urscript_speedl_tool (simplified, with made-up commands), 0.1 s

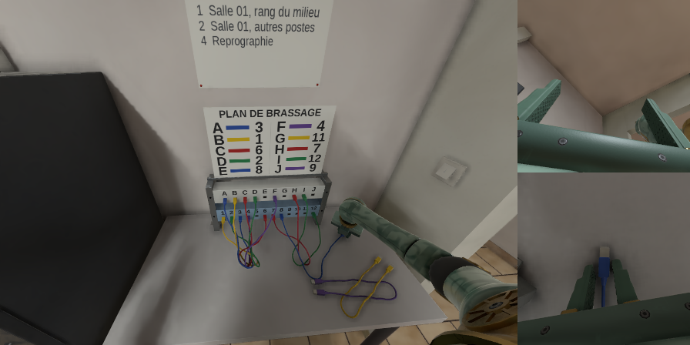R 376 631 505, 21 94 27, 77 1 -63, 24. L -390 166 -78, 13 -99 6, 78 6 -63, 110. Base. Head -25 32. Camera 1468, 0 53 85, 100 0 0

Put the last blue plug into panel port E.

right: speedl(in_tool([0.002, -0.004, 0.008, 0.00, -0.05, 0.00]), a=5)
right: rq_move(200)
left: speedl(in_tool([0.000, 0.000, 0.000, 0.00, 0.00, 0.00]), a=5)
left: rq_move(0)
set_base([0.000, 0.000, 0.00])
set_head([0.00, 0.00])
